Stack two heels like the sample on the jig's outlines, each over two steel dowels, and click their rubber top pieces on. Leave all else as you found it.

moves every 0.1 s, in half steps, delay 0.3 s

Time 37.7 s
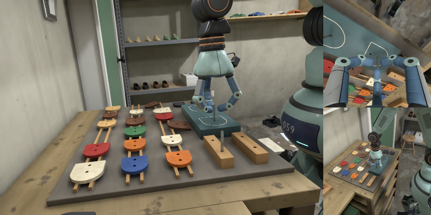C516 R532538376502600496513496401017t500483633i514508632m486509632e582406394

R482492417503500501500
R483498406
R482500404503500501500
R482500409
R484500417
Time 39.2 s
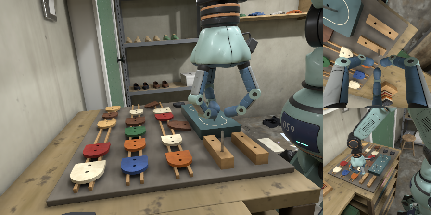C516 R526530339500600500513500401017t500483633i514508632m486509632e578411379

R508540498
R504544498
R502542499
R500530500
R500520500
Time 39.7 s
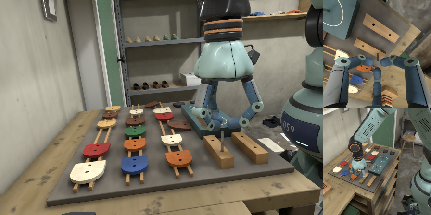C516 R527537338500600500513500401017t500483633i514508632m486509632e576413377

hold
R501502502
hold
R500500500
Rt500505500i496497500m504497500
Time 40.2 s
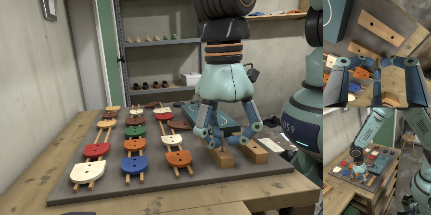C516 R527544338500600500513500401017t500483633i514508632m486509632e572416375

hold
Rt500505500i496497500m504497500
Rt500505500i496498500m504497500
Rt500505500i496498500m504498500
Rt500505500i496498500m504498500
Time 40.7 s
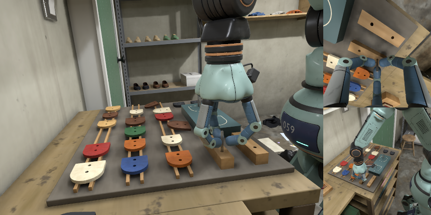C516 R527544338500600500513500401009t500488633i511506633m489506633e572416375

Rt500503500i498499500m502499500
Rt500504496i494497495m506497495
Rt500508493i489493490m511493490
Rt500511490i484491485m516491485
Rt500510492i485491487m515491487
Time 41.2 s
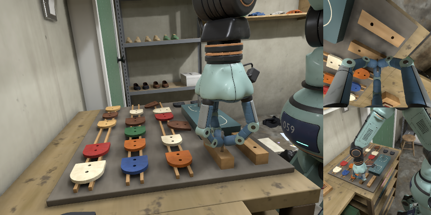C516 R527544338500600500513500401001t500492633i508505633m492505633e572416375

hold
hold
R500490500
R500478500
R500462500
R500450500
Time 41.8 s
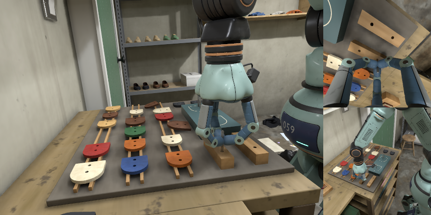C516 R527544338500600500513500401000t500493632i507504632m493504632e572416375

R501434506
R502424514
R504440536
R505464557
R508484581
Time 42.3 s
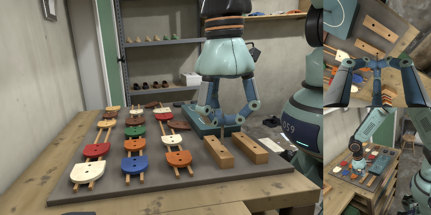C516 R527530339500600500513500401000t500493632i507504632m493504632e581409381

R510494595
R512500603
R509502602
R510502599
R509508591
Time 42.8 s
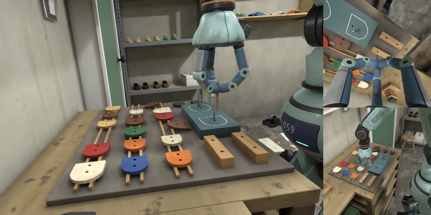C516 R529523359500600500513500401000t500493632i507504632m493504632e589403392

R506526568502502499500
R505542542
R501542520
R500532504
R500516500
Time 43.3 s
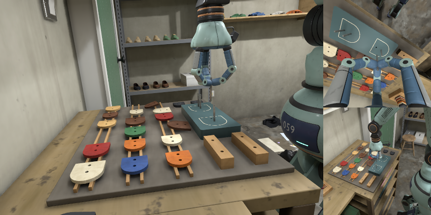C516 R531527382500600499512499401000t500493632i507504632m493504632e590403397

R500504500
hold
hold
hold
R499504498
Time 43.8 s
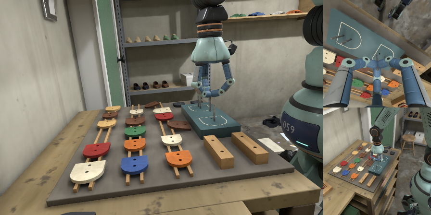C516 R531532384500600500512500401000t500493632i507504632m493504632e587404396

R500508496497500499500
R499508494
R498508496
R498508496499500498500
R499510494
R499510494497500499500
R500508496
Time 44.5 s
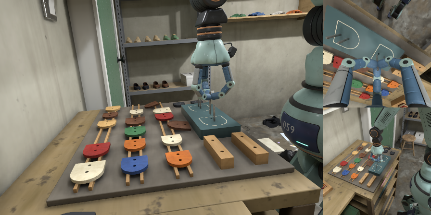C516 R531534383501600499512499401000t500493632i507504632m493504632e585404396

R499508498499500498500
R498510496499500498500
R499512498
R500516500t500509493i486492488
R500500500
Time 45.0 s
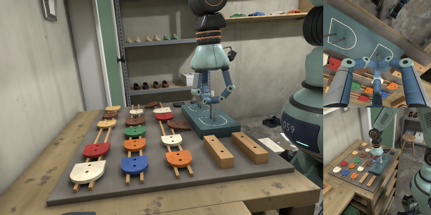C516 R531536381502600498512498401000t500493632i507504632m492504632e583406395

hold
hold
hold
hold
hold
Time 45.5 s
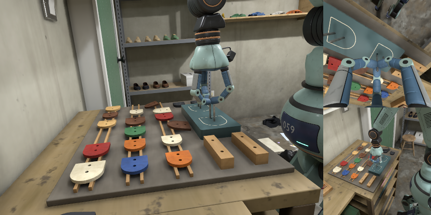C516 R531537381502600497512497401000t500493631i507504631m492504632e582406395

hold
R502494499
R502488499
R502482504
R500480509i486493489m516492487
R501486511
R501492511
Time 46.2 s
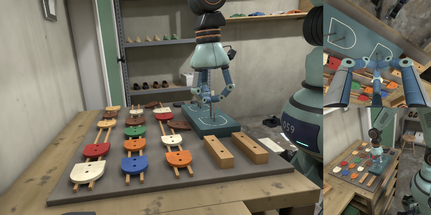C516 R531534381502600497512497401000t500493631i507504631m492504632e584405396

R502496508
hold
R500500500
hold
hold
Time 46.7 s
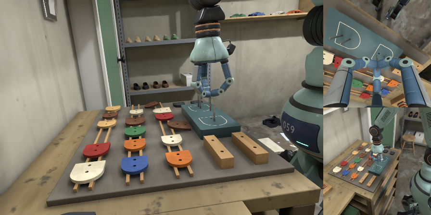C516 R531532384502600497512497401000t500493631i507504631m492504632e586404397

R501504497
R500508496
R500510496498500501500
R502508495t500509494i486494489m516492486
R502508495499500503500
R500510496
R500510496
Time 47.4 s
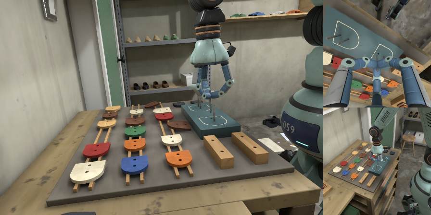C516 R531534383502600497512497401000t500493631i507504631m492504632e585404396

R500510496498500501500
R501510497
R502510499
R500512500
R500512500
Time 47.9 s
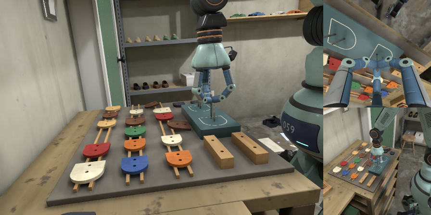C516 R531536381501600496512496401000t500493631i507504631m492504632e584405396

R500512500
R500514500
R500516500
R500516500
R500516500
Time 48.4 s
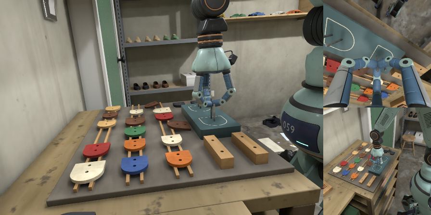C516 R531539381500600496512496401000t500493631i507504631m492504632e582406395

R500514500
R500510500
hold
hold
R500500500
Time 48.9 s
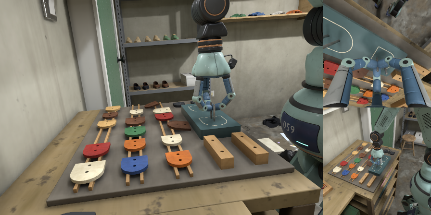C516 R531541381501600496512496401000t500493631i507504631m492504632e580407395

Ri486494490m516492485
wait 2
Rt500505496i491496494m511495491
Rt500501499i498499499m502499498
Rt500498500i501501500m499501500
Rt500496500i503502500m497502500
Rt500491500i507504500m493504500
Rt500484501i514508500m487508500
Rt500488501i511506501m490506501
Ri507504501
Rt500499500i502501501
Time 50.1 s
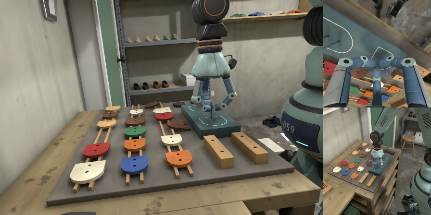C516 R531541381501600496512496401016t500484632i513508631m486507632e580407395

hold
R500496500
R500488500
R500472500
R500448500
R502440499
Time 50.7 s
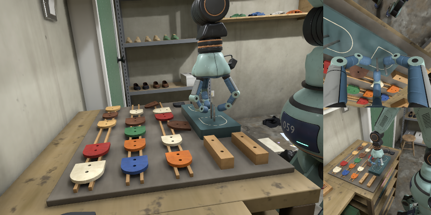C516 R532541381501600496512496401030t500477632i520511633m480511633e581407395

R502452499
R500470500
R498486501
hold
hold
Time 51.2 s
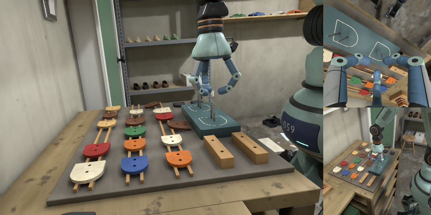C516 R532528381500600496512496401030t500477632i520511633m480511633e591402397

hold
Rt500495504i504502504m496503504
Rt500481513i517510513m482511513
Rt500462516i536521516m464521516
Rt500450510i545526510m456526510
Ri533519503m468519503
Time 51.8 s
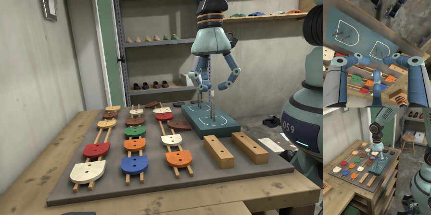C516 R532527381501600496512496401034t500475634i522512635m478513635e591402397

Rt500476498i520512497m480511497
Rt500490498
hold
hold
R493496499
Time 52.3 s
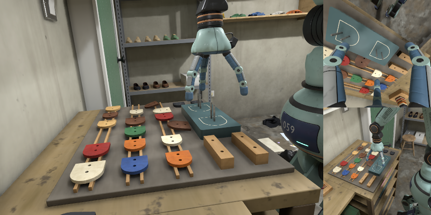C516 R532527381501600496512496401142t500419647i570540647m431540647e591402397

R480490501500498500500
R456492501501490502500
R432496502503482501500
R412498502503474501500
R402500503503470501500
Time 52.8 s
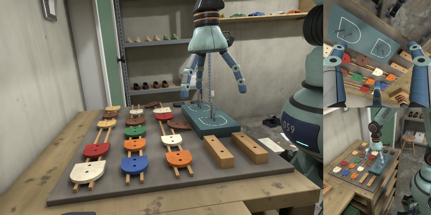C516 R527526381500600496515496401142t500418647i571541647m429541647e588403397

R399500502503468501500
R399500502501468502500
R406506503501468502500
R419514503504472503500
R443534501502476504500
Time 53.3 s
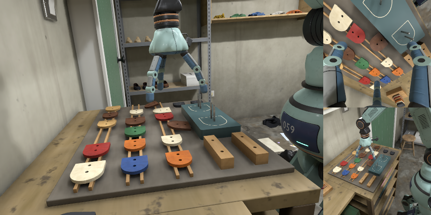C516 R500526382501600498542498409142t500418647i571541647m429541647e570413395

R469554500501480502500
R489550501501488502500
R496536500
R500520500
R502506499500500500500
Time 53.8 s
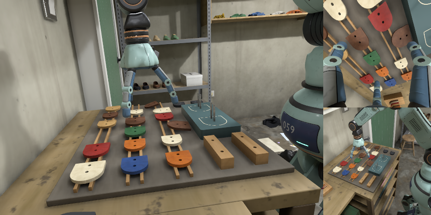C516 R487535382501600500560499420142t500418647i571541647m429541647e557423393

hold
R500500500
Rt500496498i503502499m496503498
Rt500482490m484510490
Rt500472481m479513485
Rt500476482m480512484
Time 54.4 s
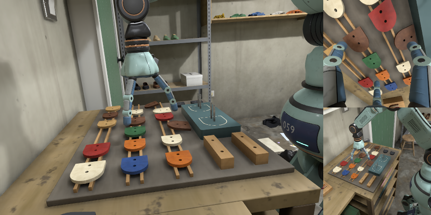C516 R487538382500600500560500420142t500417646i571541646m429541646e556424393

Rt500486488m485508487
hold
hold
hold
hold
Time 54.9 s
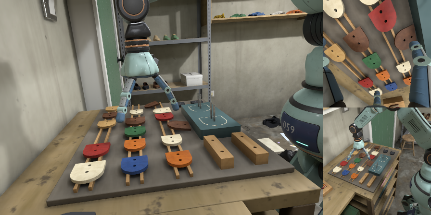C516 R487538382500600500560500420142t500389627i574543645m404555628e556424393

hold
R500508500
R501516502
R503524501
R503530501
R502528499
R500520500
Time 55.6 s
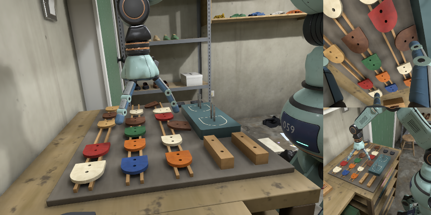C516 R487541382500600500560500420142t500388626i574543645m402556627e555425393

hold
hold
R500500500
hold
R500502500
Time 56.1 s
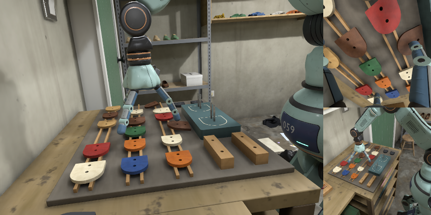C516 R487546382500600500560500420142t500388626i574543645m402556627e553427393

R500504500
R500508500
R500510500
R498512501
R498512501
R500510500
R500500500i498498500
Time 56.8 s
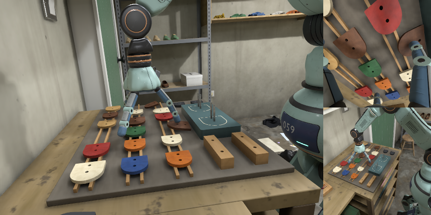C516 R487547382500600500560500420142t500388626i574543645m402556627e552428393

hold
Ri497497500
R500500500i496496501
Ri496496502
Ri497497503
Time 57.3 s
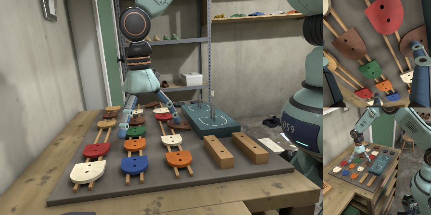C516 R487548382501600500560499420142t500388626i574543644m402556627e552428393

Ri497498504
R496502500i494497505
R491504500i495499504
R488504497i495499503
R485502496i494498502
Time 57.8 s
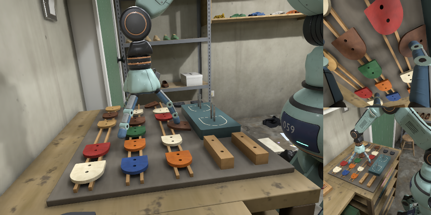C516 R487548382501600500560499420142t500388626i574542646m402556627e552428393

R483502497i503504497
R483502497i508506493
R483502497i508505493
R483500497i506502495
R484500499i495496503
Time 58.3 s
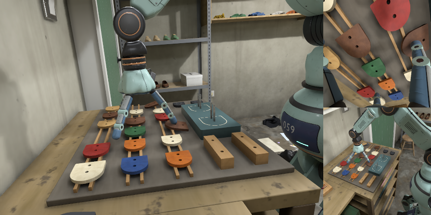C516 R483548382501600500560499420142t500388626i579547643m402556627e550431392

R486498498i492494506
R486498498i491494506
R483498497i493495504
R485500496i493496504
R488500497i496498502
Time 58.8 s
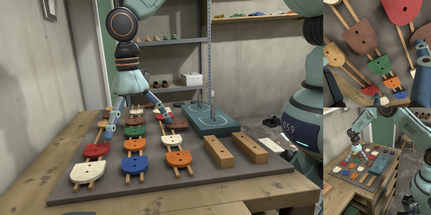C516 R479548381500600500560500420142t500388626i577545643m402556627e548433392

R493500499i499500500
Ri502501499
hold
hold
R500488500
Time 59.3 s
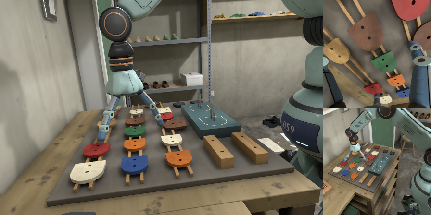C516 R476548380500600500560500420142t500388626i572542646m402556627e547435392

R500474500
R500460500
R500452500
R500456500
R500468500
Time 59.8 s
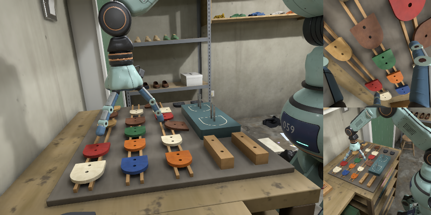C516 R476543381500600500560500420142t500388626i574543645m402556627e549432392

R500482500
hold
hold
Rt500504504i494497501m504498504
Rt500516513i490494503m515491513
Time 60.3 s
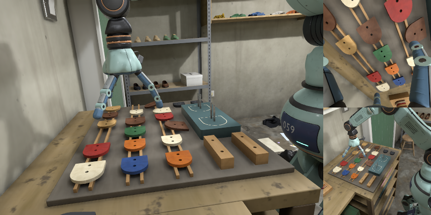C516 R476535381500600500560500420142t500388626i574543645m402556627e551429393

Rt500529520i480489506m521488516
Rt500520514i480488505m522488515
Rt500524512i482490503m523487512
Ri488493500m524487509
Rt500512505i491495499m522487507
Rt500509502i492495498m517490503
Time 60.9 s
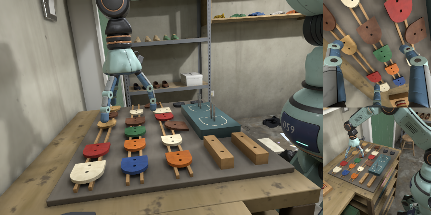C516 R476535381500600500560500420137t500415645i552530651m426543645e551429392

Rt500509502i492496498m513492501
Rt500509501i493496497m510494499
Rt500510500i494497497m509495498
Rt500511499i497498498m508496498
R500498500500502500500t500497495i502501499m492505496
